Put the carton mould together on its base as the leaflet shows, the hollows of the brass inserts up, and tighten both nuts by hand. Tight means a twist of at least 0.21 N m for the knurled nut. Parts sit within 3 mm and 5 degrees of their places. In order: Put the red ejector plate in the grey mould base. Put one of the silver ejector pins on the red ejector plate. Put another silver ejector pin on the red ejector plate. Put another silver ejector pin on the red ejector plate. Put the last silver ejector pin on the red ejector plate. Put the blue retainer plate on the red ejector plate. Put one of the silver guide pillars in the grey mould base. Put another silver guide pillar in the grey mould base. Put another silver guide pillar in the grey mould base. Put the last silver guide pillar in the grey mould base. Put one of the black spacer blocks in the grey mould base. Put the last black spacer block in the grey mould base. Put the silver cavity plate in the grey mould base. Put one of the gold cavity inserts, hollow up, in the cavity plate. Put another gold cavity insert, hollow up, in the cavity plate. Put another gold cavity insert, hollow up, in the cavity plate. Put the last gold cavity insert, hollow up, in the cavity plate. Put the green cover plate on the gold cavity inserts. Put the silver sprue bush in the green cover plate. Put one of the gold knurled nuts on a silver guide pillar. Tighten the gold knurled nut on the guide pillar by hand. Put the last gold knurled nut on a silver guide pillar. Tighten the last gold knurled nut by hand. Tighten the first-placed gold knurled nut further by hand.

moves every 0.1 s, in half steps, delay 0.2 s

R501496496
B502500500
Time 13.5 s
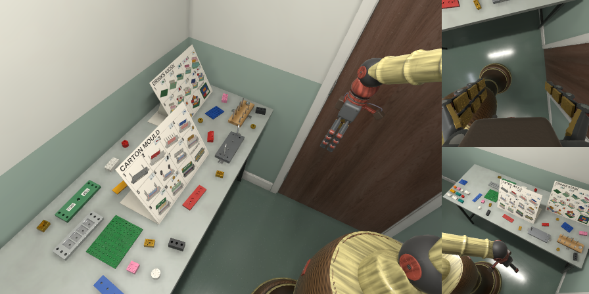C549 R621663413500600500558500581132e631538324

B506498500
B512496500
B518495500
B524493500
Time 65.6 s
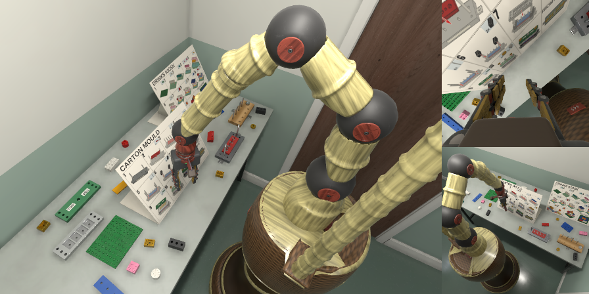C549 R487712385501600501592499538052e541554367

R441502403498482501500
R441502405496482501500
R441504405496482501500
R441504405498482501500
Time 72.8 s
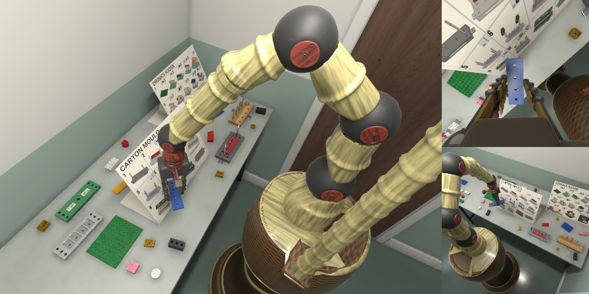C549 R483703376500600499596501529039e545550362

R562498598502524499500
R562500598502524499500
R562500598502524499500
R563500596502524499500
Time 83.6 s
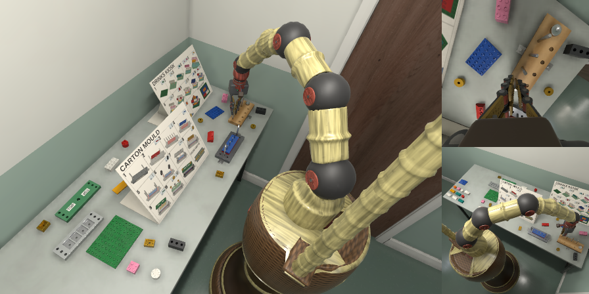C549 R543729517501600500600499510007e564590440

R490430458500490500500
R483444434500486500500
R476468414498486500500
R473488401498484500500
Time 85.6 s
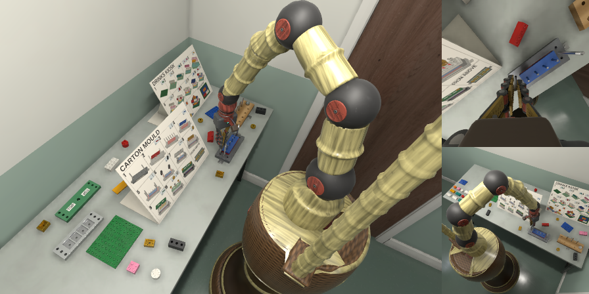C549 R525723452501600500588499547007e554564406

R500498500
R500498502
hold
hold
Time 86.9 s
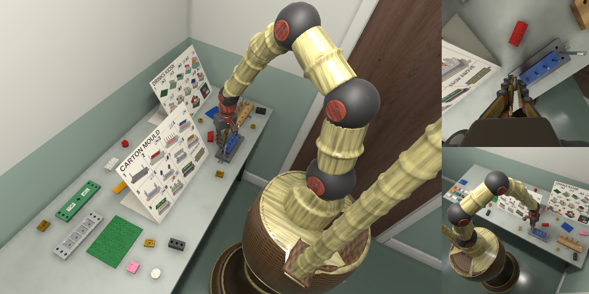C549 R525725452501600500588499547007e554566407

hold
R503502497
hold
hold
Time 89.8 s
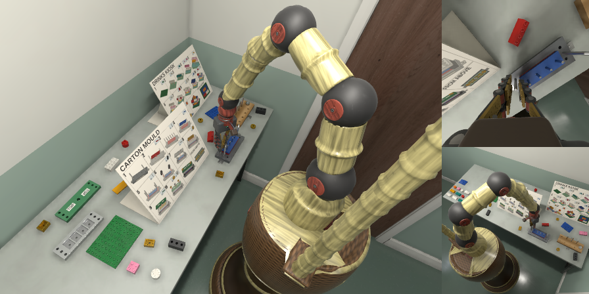C549 R525729452500600500588500547017e552568409

R505440512
R512446528500502500500
R518462560500504500500
R526480587500504500500
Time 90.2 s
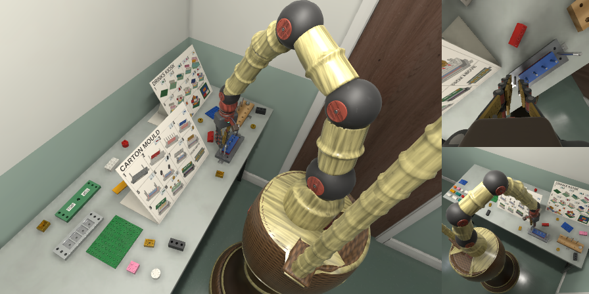C549 R526722453500600500588500547017e555563405

R530492602500506500500
R534494605500506500500
R535496601500506500500
R533496599502504499500
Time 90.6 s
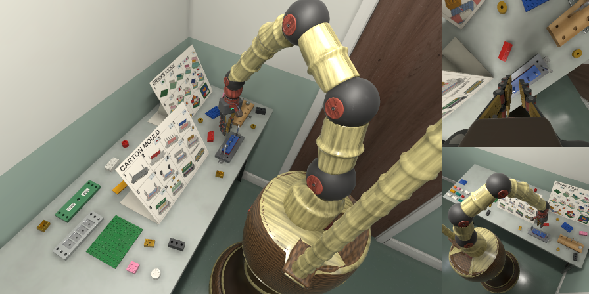C549 R530716470500600500590500544017e559565412

R533496601502504499500
R533496601502506499500
R532496603502506499500
R531496600502504500500
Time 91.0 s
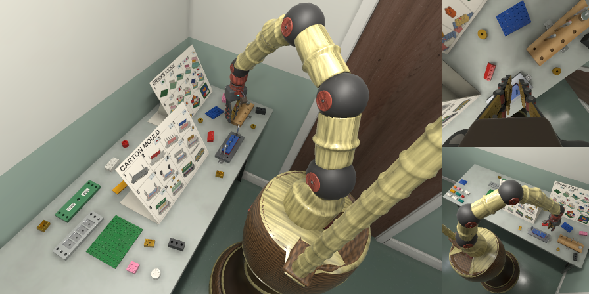C549 R537716492500600499591500541017e563572424

R531498598504504501500
R531502592504506499500
R522508569
R514514545502502500500
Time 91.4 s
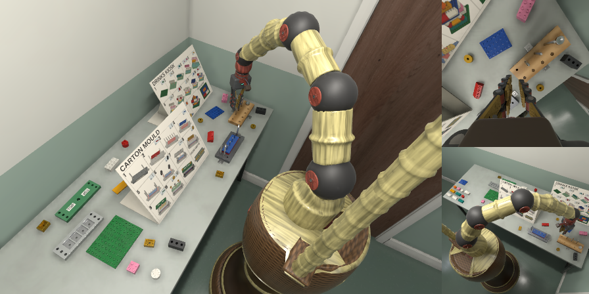C549 R544716515500600499593500537017e566582435

R506510518
hold
R501494496
hold
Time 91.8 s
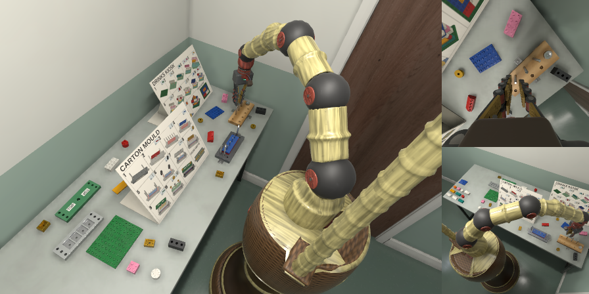C549 R548720526500600499593500536017e568590442

hold
hold
R500520498
R500540498
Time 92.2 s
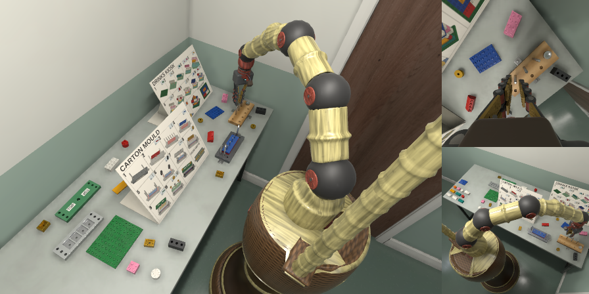C549 R548719526500600500593500536017e568590442

R501546496
R500530498
R501514496
hold
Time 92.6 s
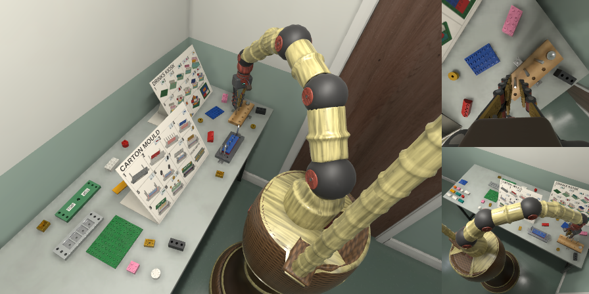C549 R548727526500600500593500536017e567595444

hold
R499496496500502500483
hold
hold
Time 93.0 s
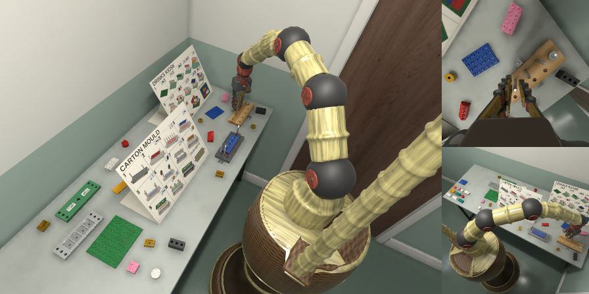C549 R548729526500600500593500536017e567595444

hold
hold
hold
hold
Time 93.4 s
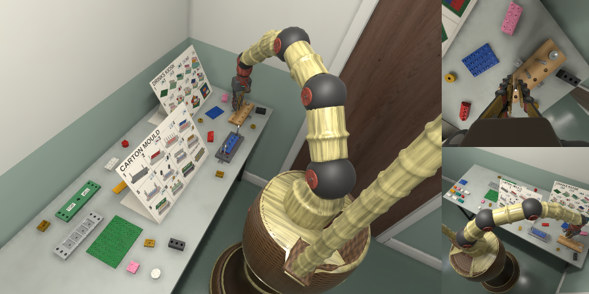C549 R547729526500600500594500535008e567596444

hold
hold
hold
hold
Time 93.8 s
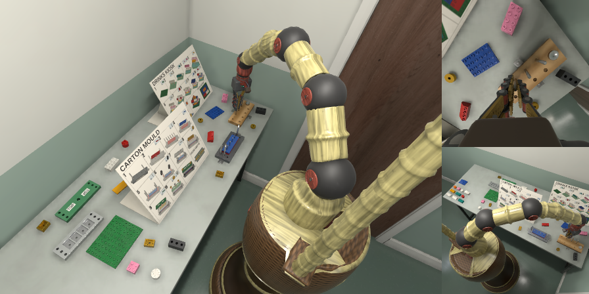C549 R547729526500600500594500535007e567596444

hold
R501494496
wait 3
R501476496
R501456496
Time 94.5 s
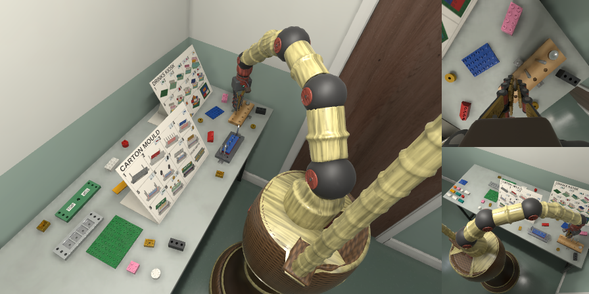C549 R548729526500600500594500535007e567595444

R499438487500498500500
R498438475500496500500
R493446447500494500500
R489462421500494500500
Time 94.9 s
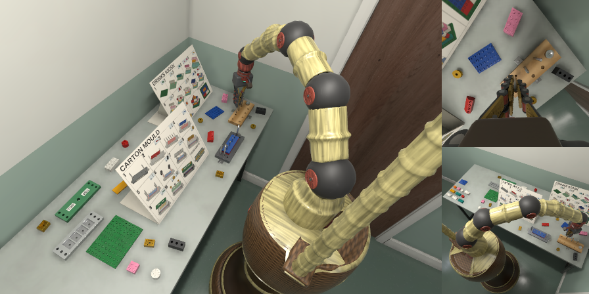C549 R547720525500600500593500536007e568590442

R487478404499492498500
R487488400498492500500
R487500400498490500500
R489508403498490500500
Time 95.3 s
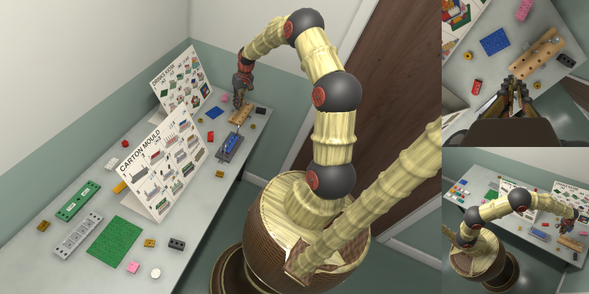C549 R545713508501600501591499541007e567577431

R489522417498492500500
R491532434498494500500
R495538462
R498532483
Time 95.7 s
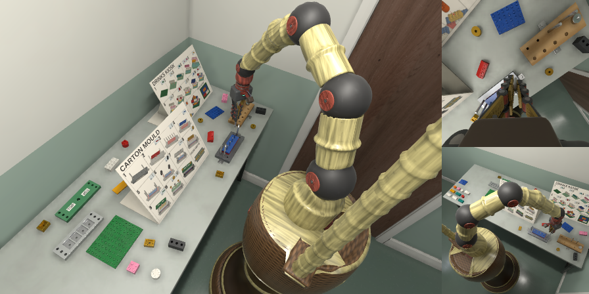C549 R543717489501600501589499546007e566570422

R501516496
R500502498
hold
hold
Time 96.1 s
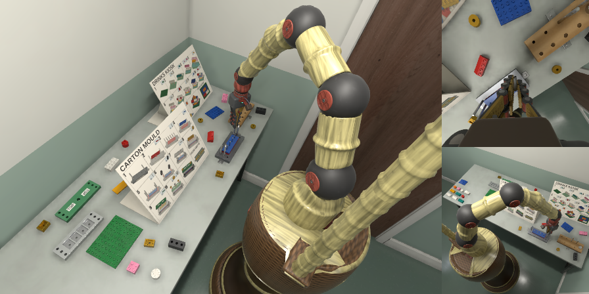C549 R542723486501600500588499547007e564573423

R501500496
R500506498
R500508498
R500504498
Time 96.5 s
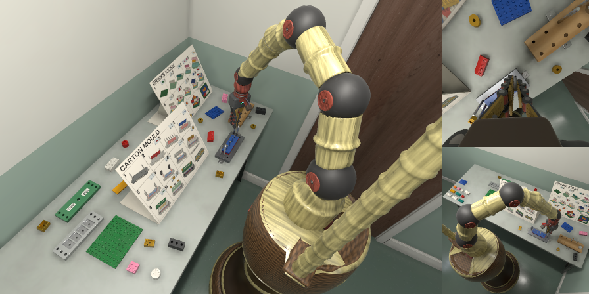C549 R542724486501600500588499547007e564573423

R501500496
R501500496
R501502496
R500504498
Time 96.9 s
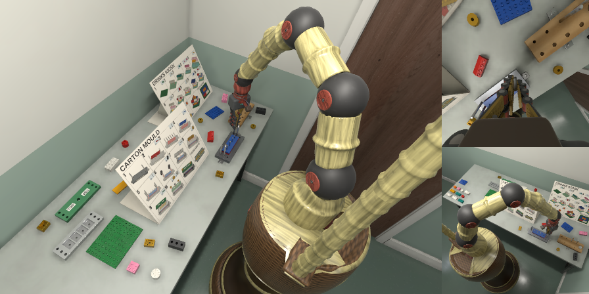C549 R542725486501600500588499547007e564574424

R500502498
R501502496
hold
hold
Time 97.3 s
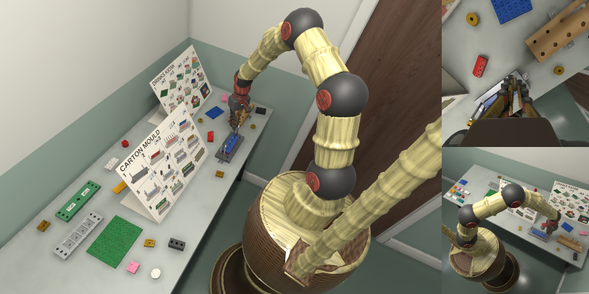C549 R542726486501600500588499547007e564575424

hold
R501502496
R501508496
R501508496
R501504496
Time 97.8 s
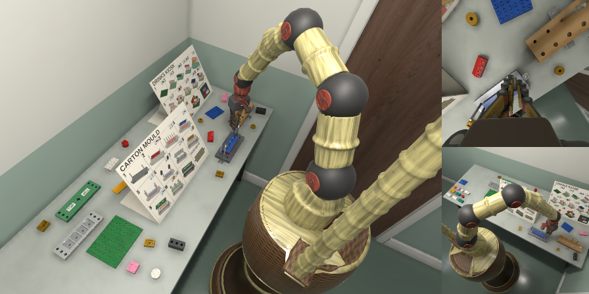C549 R542727486501600500588499547007e563575425

hold
hold
hold
R500496498500500502510
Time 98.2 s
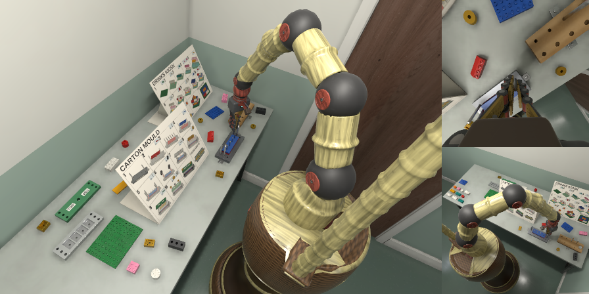C549 R542729486501600500588499547007e563576425

hold
R500496498500500500500
hold
hold
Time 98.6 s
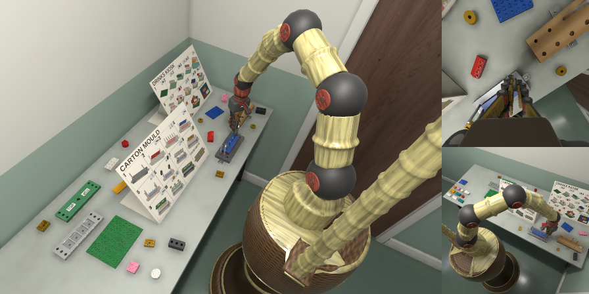C549 R542729486500600500588500547007e564576425

hold
hold
hold
hold
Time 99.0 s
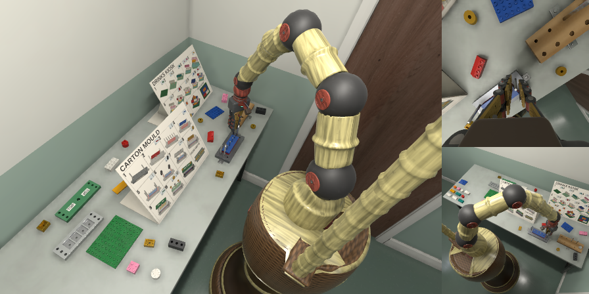C549 R542729486500600500588500547017e563576425

hold
R501478496
R500458498
R502446507500498500500
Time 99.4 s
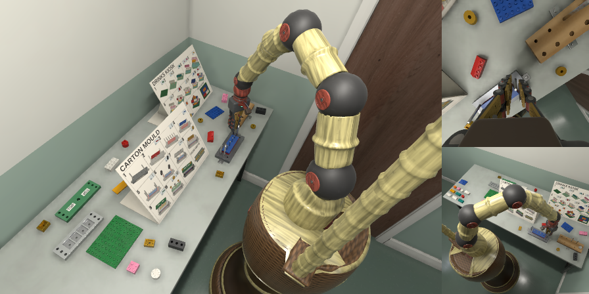C549 R542729486500600500588500547017e564575425

R508452518500494500500
R513462548500486500500
R521474575500480500500
R525484591498476500500
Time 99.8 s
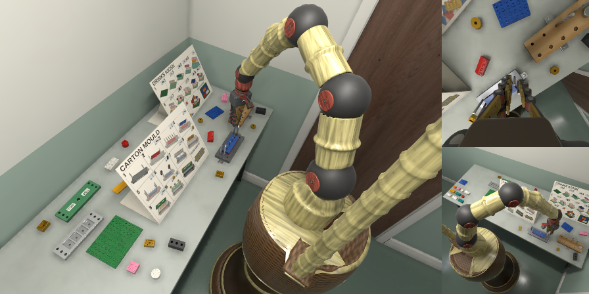C549 R543720488500600501587500549017e565571422

R526490595500474500500
R526494595502474500500
R527496593502474499500
R525498591502474499500
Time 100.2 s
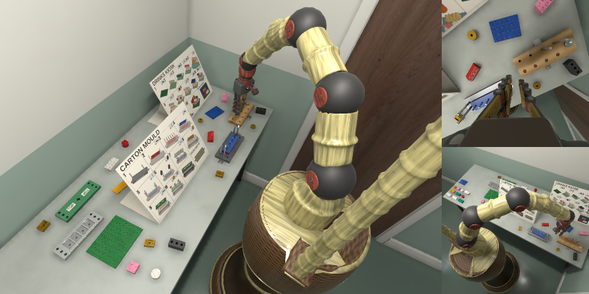C549 R547716507500600499578500563017e568577431

R523504584502476500500
R519508564502482500500
R512512542502488499500
R505506520
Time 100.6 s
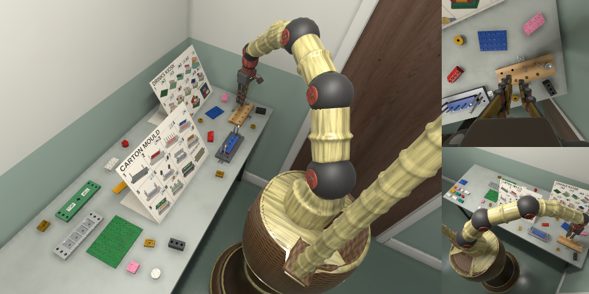C549 R553717527500600499564501576017e571588442

R501500502502498500500
hold
R501496494502500500500
hold
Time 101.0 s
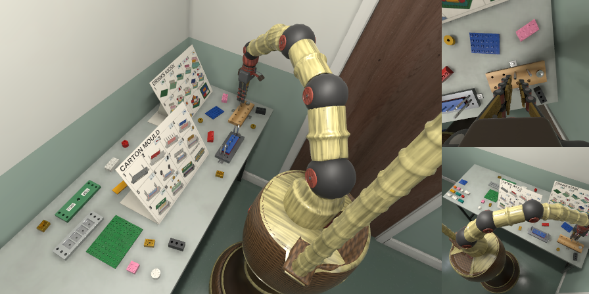C549 R554719533501600499560500580017e571594445

R500496498
hold
hold
R501518496
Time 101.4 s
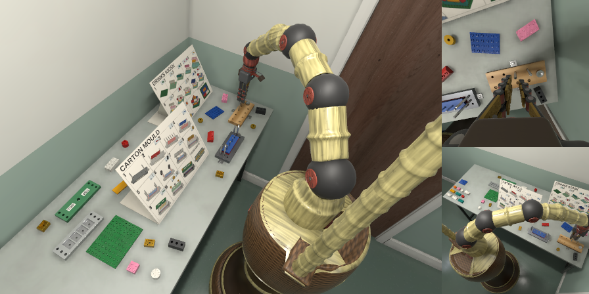C549 R554719533500600500560500580017e571593445

R500540498
R500546498
R500532498
R501514496
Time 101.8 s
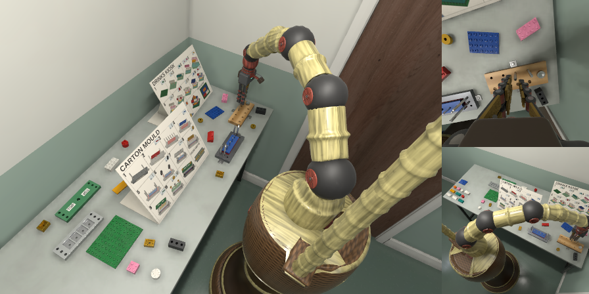C549 R554724533501600500560500580017e571596446

hold
hold
R501494496500500500483
hold
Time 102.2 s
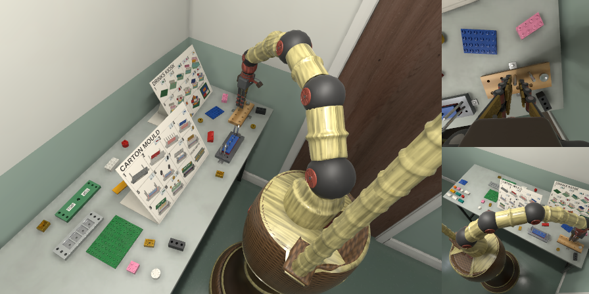C549 R554729533500600500560500580017e571599447

hold
R499496498
hold
hold
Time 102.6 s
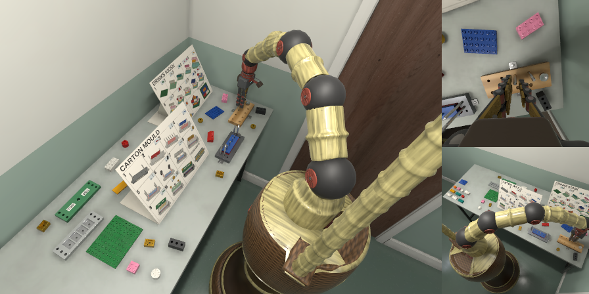C549 R554729533501600500560500580015e571599447

hold
hold
hold
hold
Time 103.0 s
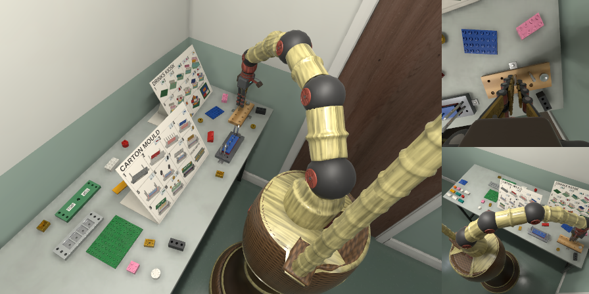C549 R554729533501600500560500580007e571599447

hold
hold
R501472496
R501450494
R500438484500494500500
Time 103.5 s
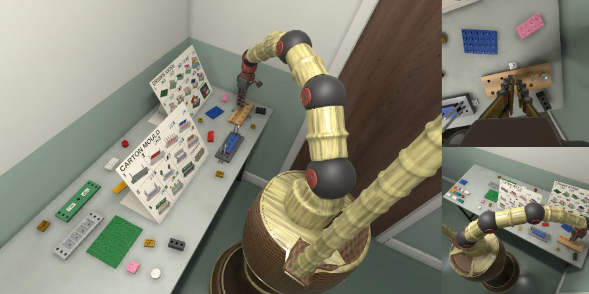C549 R554728533501600500560500580007e571599447

R500444465500486500500
R500456442500476500500
R499468421500466500500
R497482411498462500500
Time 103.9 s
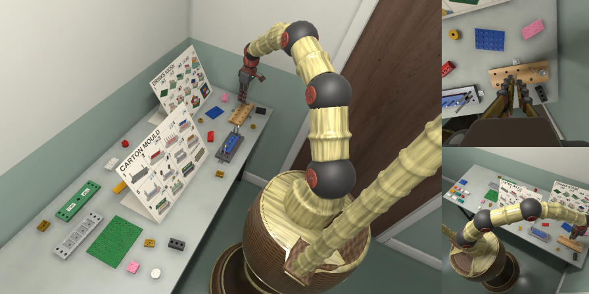C549 R554717528500600501554499584007e571590443

R498488409498462500500
R498494409498462500500
R497496411498462500500
R498496409498462500500
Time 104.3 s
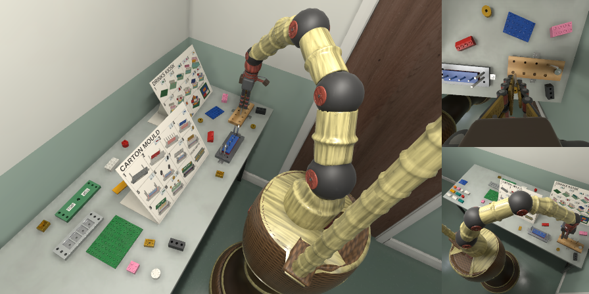C549 R554714510500600501529499596007e571577432

R498500409498462500500
R499502413498464500500
R499506421498468500500
R500514442498476500500
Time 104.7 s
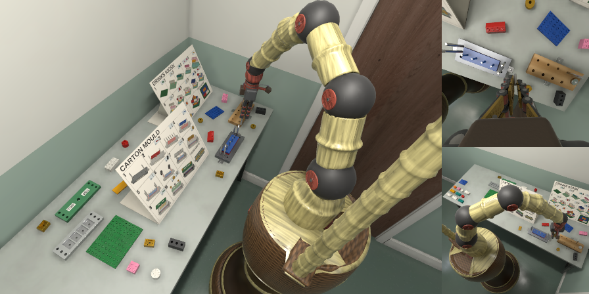C549 R553714491500600501501499600007e571568422

R500522467500486500500
R499532485
R499534494
R500520498
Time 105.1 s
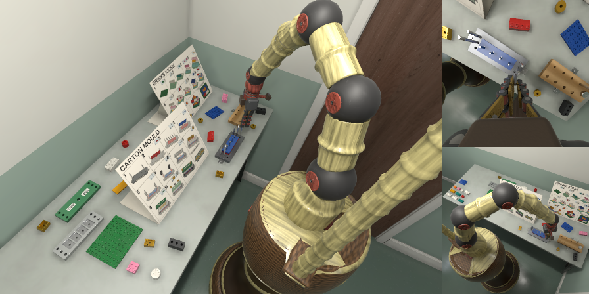C549 R553719481501600501486500599007e571566418

hold
hold
hold
R501502496
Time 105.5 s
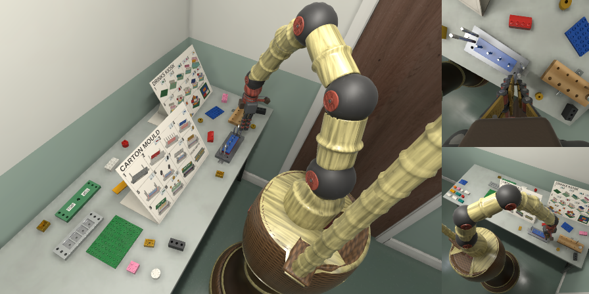C549 R553723481501600500486500599007e570569420

R501506496
R500506498
R500504498
R501502496
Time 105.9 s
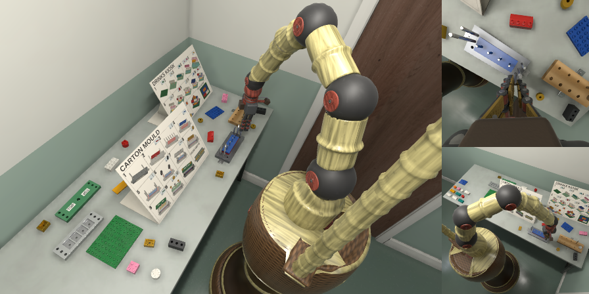C549 R553724480501600500486500599007e570570421

R499502496
R499502498
R500502498
R501502496
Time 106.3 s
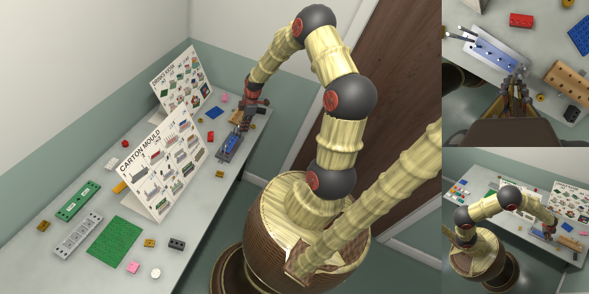C549 R553726480501600501486500599007e570571421

R501500496
hold
hold
R500502498
